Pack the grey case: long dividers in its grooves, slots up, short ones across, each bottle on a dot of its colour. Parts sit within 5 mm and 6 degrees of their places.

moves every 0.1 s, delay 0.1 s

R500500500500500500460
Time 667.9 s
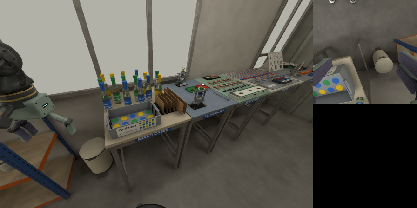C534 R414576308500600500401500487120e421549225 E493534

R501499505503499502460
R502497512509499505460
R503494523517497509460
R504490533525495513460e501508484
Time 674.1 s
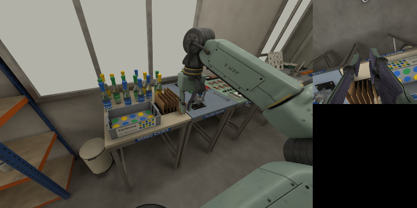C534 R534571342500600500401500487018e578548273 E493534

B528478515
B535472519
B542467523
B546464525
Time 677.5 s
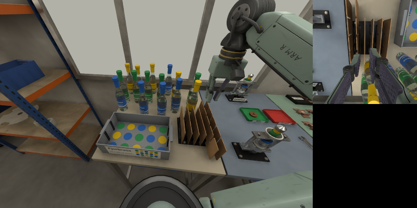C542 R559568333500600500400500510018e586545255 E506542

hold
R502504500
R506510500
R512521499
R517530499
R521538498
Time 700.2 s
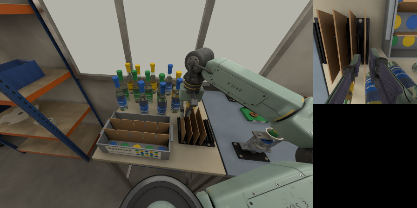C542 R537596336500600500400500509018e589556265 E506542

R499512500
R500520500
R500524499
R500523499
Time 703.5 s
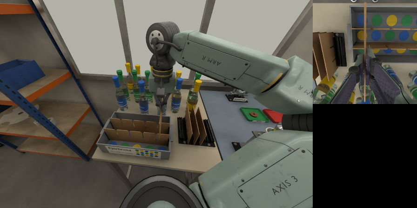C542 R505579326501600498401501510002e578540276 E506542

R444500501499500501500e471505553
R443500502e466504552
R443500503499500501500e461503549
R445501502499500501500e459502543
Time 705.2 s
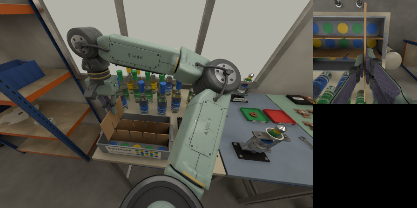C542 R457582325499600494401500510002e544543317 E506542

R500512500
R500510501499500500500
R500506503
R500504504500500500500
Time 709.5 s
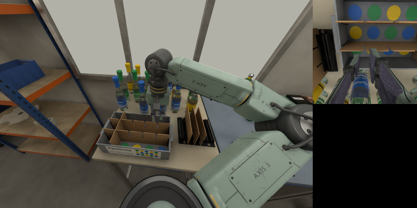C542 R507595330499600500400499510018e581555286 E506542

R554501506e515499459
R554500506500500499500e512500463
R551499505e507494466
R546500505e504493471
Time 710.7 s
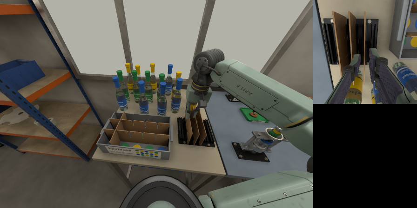C542 R544596334500600500400500510018e590556260 E506542

R500512501
R500520501
R500524500
R500522500
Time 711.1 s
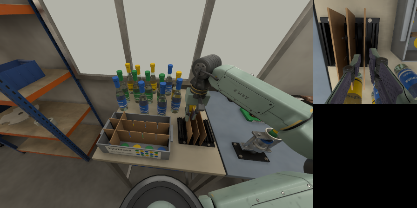C542 R544602335500600500400500510018e591558260 E506542

R500516500
R500508500
hold
R500501500
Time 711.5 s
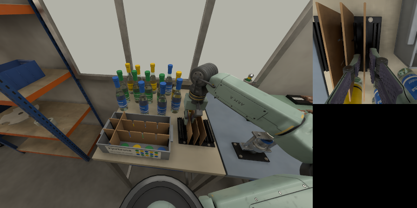C542 R544608335500600500400500510018e592562260 E506542

R500500500500500500482
hold
hold
hold
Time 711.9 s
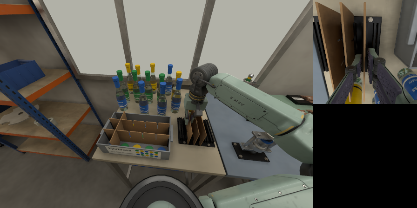C542 R544608335500600500400500510008e592562260 E506542

hold
hold
hold
hold
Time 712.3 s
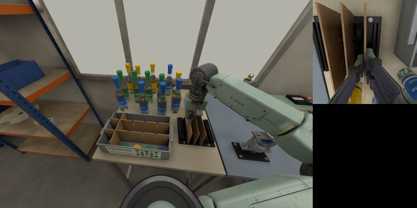C542 R544608335500600500400500510002e592562260 E506542

R500499500
R500494500
R500486500
R500473500
R500462500
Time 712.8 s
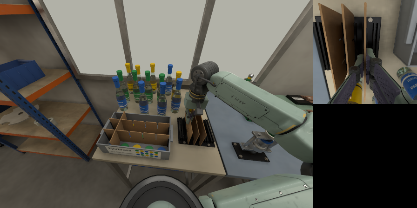C542 R544605335500600500400500510002e592561260 E506542

R500453500e491475502
R500451500e490474503
R496458500e490476504
R490471499e492483506
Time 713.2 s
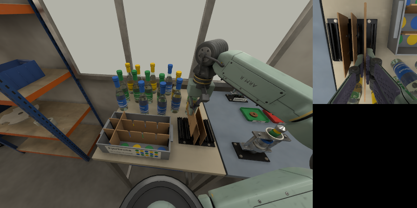C542 R544587335500600500400500510002e589552260 E506542

R477485497499500500500e492486509
R463495495
R451500493499500500500
R445501492499500500500
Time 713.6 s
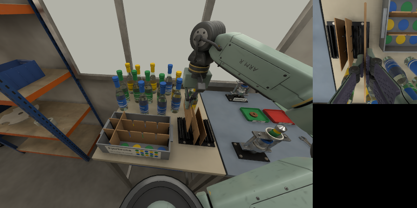C542 R535579333500600499400500510002e585545264 E506542

R442501492498500501500
R443500492498500501500e484493535
R443500492e482496539
R443500492499500501500e480501544
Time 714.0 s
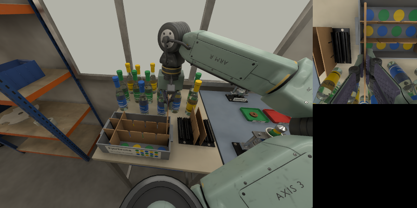C542 R512579330501600497400501510002e579540275 E506542

R442500492498501501500e476505549
R443501492e472505548
R447502493499500501500e469505544
R452502493499500501500e469505539
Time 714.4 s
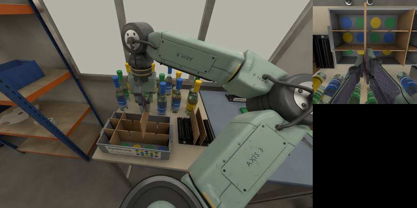C542 R489579326500600495401501510002e569540294 E506542

R463502495e475502528
R477502497
R490501499
hold
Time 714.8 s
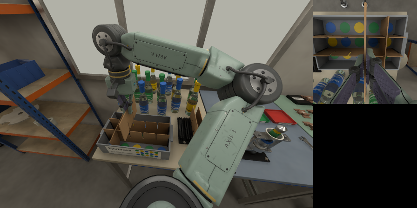C542 R473580324500600494401501510002e558541306 E506542

R500500500
hold
R500501500
R501505499
R501510498500500501500
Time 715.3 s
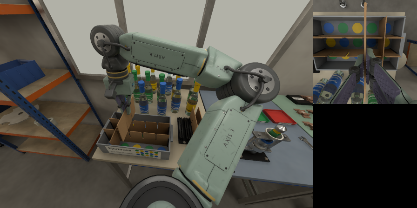C542 R472580324500600494401500510002e558541306 E506542

R501513498
R501514500
R500512501
R500509501499500500500
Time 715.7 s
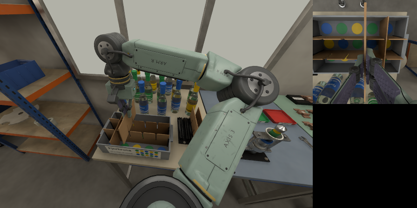C542 R473585323499600494401499510002e559543306 E506542

R500506503
R501505504
R500504503502500500500
R500505500504500500500
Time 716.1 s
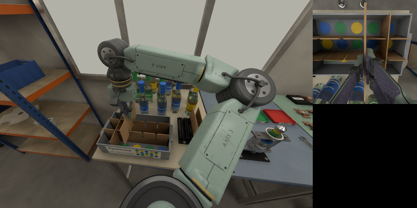C542 R473588324499600493401499510002e560545307 E506542

R500507497504500500500
R500512497504500500500
R500519497503500500500
R499523498502500500500
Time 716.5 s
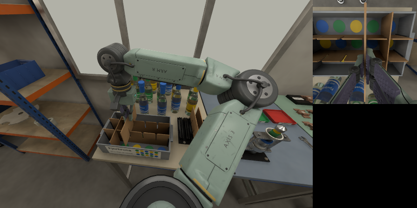C542 R473592324499600498401499510002e561545306 E506542

R500524499e502505501
R500522499
R500521499
R500521499
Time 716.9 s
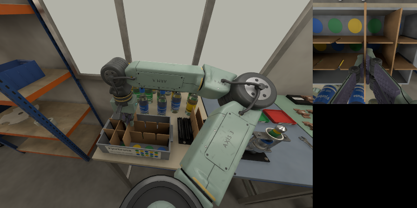C542 R473601323499600500401499510002e562548307 E506542

R500516500
R500510500
R500504500
hold
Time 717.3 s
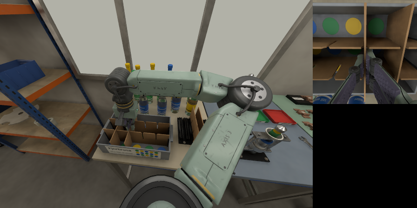C542 R473608323499600500401499510002e562551308 E506542

R500501500
hold
R500501500500500500512
hold
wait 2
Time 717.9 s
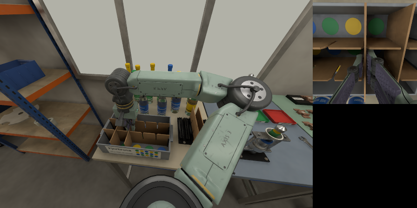C542 R473608323499600500401499510010e562551308 E506542

R500499500
R500494500
R501487500
R504476501
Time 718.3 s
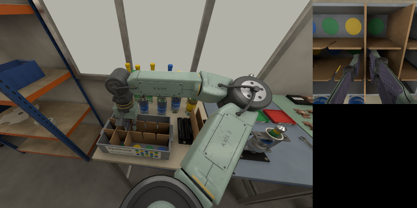C542 R473607323499600500401499510018e562551308 E506542

R510470501
R522475503
R536485505
R546494506
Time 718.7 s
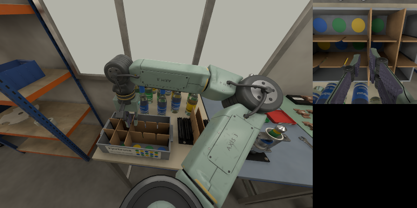C542 R477597324499600500401499510018e565548304 E506542

R552499507e532516466
R555501507
R555501507e526509459
R553500507500499499500e521501457
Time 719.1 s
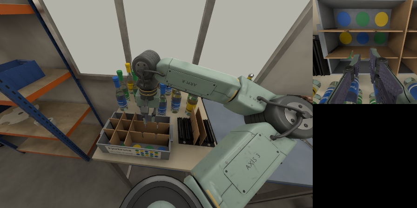C542 R498596326498600500401498510018e579555290 E506542

R554500507e518502459
R555500507500500498500e514496458
R555501507e512499461
R553501507e508495463
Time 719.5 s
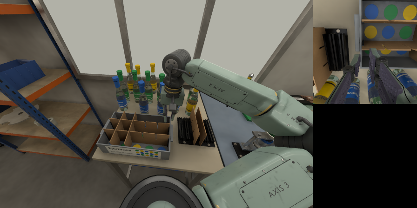C542 R520596330499600500400499509018e587556273 E506542

R554501507e505495466
R551500507e504498473
R545500506e504505482
R533500504
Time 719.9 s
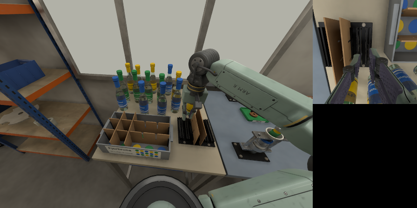C542 R542596333499600500400499510018e590555259 E506542

R520500502
R509500501
hold
hold
